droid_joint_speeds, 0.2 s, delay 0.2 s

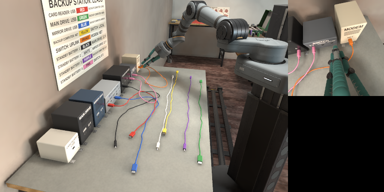R joints 40 51 70 75 -81 -42 28, 338 -681 84, 58 -46 -68, -23 -88 41, 18. Torso joints 833. Base. Camera 900 618 552, -35 -82 -45, -92 39 1

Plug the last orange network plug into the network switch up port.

[-0.02, -0.03, 0.13, -0.10, 0.07, 0.04, -0.06, 1.00, 0.000, 0.000, 0.000, 0.00]
